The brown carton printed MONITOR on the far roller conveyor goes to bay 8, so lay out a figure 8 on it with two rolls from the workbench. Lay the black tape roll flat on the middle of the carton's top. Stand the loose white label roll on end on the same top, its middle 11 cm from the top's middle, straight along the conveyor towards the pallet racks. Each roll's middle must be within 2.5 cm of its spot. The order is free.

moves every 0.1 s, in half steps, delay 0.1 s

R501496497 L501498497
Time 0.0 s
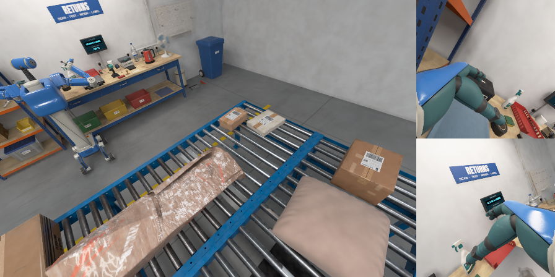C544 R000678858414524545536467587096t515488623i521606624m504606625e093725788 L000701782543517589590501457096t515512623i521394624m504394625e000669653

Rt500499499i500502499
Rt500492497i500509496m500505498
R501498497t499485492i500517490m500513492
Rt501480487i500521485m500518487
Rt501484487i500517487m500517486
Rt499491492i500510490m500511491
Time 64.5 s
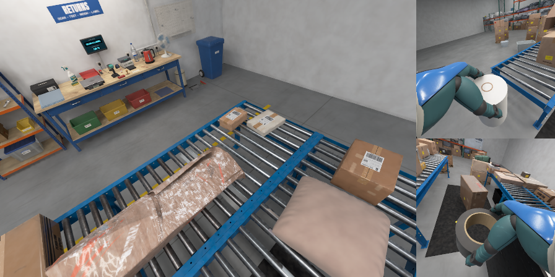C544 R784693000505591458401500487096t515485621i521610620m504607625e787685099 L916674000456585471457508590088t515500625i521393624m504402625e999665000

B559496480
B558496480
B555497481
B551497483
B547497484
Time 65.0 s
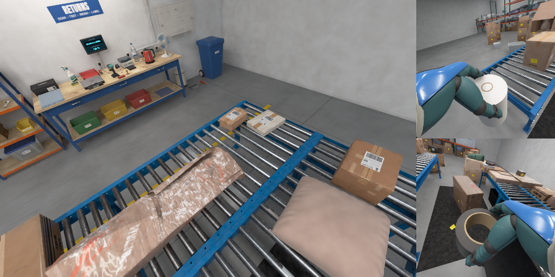C544 R754693000502591458400500495096t515485621i521610620m504607625e764685084 L878674000454585475464508593088t515500625i521393624m504402625e970664000

B543497485
B540498486
B537498487
B532498489
B528498491
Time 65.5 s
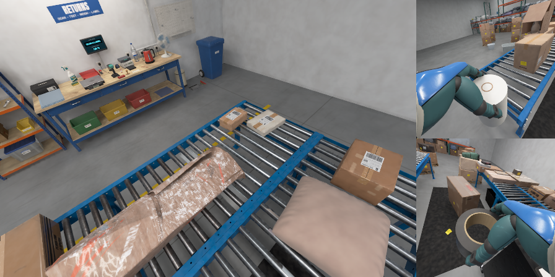C544 R736693000500591458400500501096t515485621i521610620m504607625e750685077 L854674000452585477469508595088t515500625i521393624m504402625e948664000

B524499492
B519499493
B515499495
B511499496
B507500498
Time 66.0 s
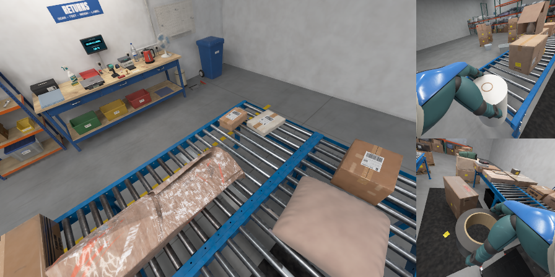C544 R727693000499591458400500503096t515485621i521610620m504607625e743685074 L842674000452585478471508595088t515500625i521393624m504402625e937664000

hold
B503500500
B508499500
B515499501
B520499501
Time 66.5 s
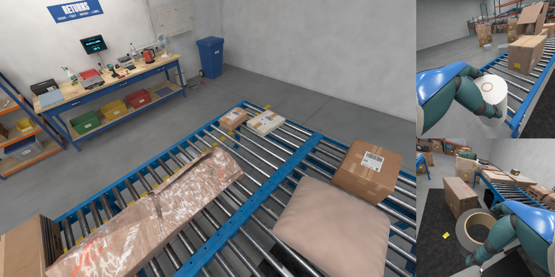C544 R725692000498590457400500503096t515485621i521610620m504607625e740685072 L840673000451585478471509595088t515500625i521393624m504402625e934665000

B525499501
B531498502
B536498502
B542497502
B546497503
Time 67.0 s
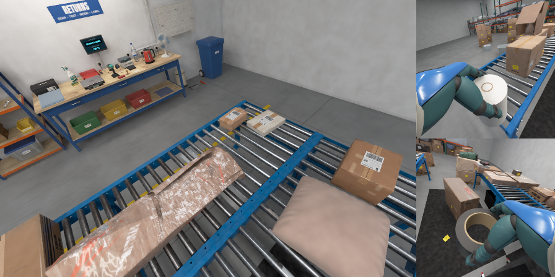C544 R710693000499591458400500502096t515485621i521610620m504607625e726685060 L827674000452585478471508595088t515500625i521393624m504402625e920665000

B550497503
B554497503
B558497503
B562497504
B564496504
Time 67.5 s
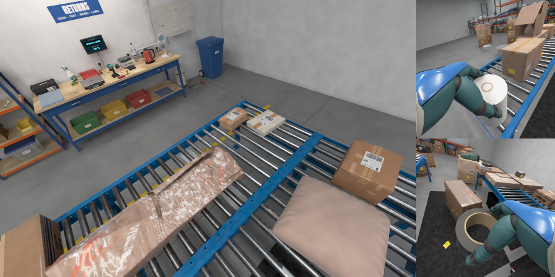C544 R687693000500591458400500501096t515485621i521610620m504607625e701685040 L804674000452585477469508595088t515500625i521393624m504402625e898665000

B567496504
B570496504
B571496504
B572495504
B572496504
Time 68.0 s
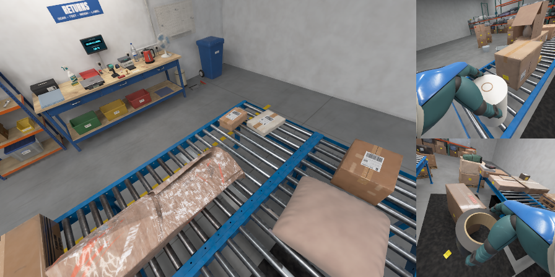C544 R658693000500591458400500500096t515485621i521610620m504607625e671685014 L777674000453585477468508594088t515500625i521393624m504402625e870665000

B575496505
B581494506
B577494503
B571496503
L466508475 B569496504
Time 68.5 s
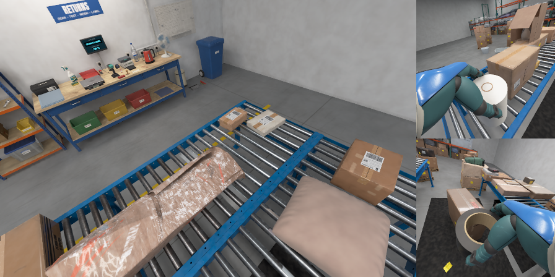C544 R626694000501591458400501498096t515485621i521610620m504607625e638687000 L748675000453585476467508594087t515500625i521393624m504402625e836671000

L504484499 B568497504
B565497504
B561497503
B559497503
B557497503
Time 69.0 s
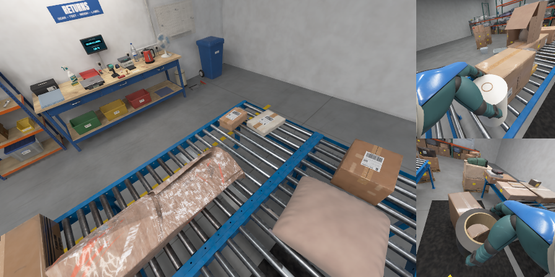C544 R602692000501590457400499497096t515485621i521610620m504607625e610687000 L726673000453585475465509593087t515500625i521393624m504402625e810671000

B553497503
L494494496 B550496503
B545497503
L501490504499500503500 B540498502
L498492501 B535498502
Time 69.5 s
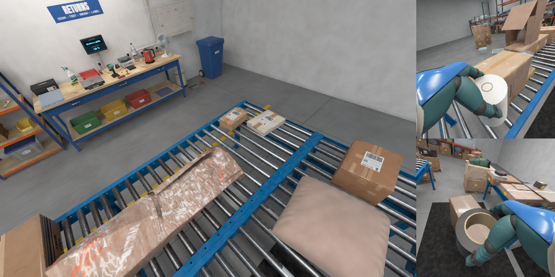C544 R583693000502591458400500496096t515485621i521610620m504607625e593687000 L707674000454585474465509593087t515500625i521393624m504402625e794671000

B530498502
B525498502
B520499501
B514499501
B508500500
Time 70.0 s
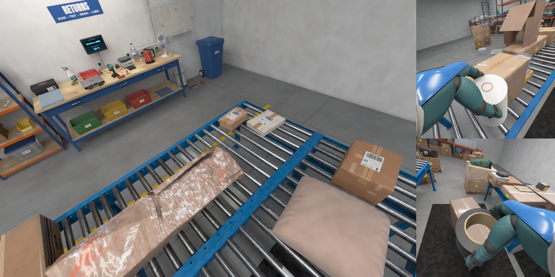C544 R572693000502591458400500495096t515485621i521610620m504607625e581687000 L697674000453585474464508593087t515500625i521393624m504402625e783671000

B504500501
B506498506
B513496514
B522493522
B532491531
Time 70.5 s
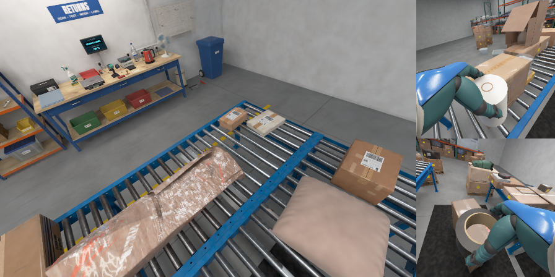C544 R572692000503591458400500492096t515485621i521610620m504607625e575687000 L700673000454584473461508592087t515500625i521393624m504402625e783671000

B544489541
B552488548
B553487551
B558485556
L505494513 B561485560
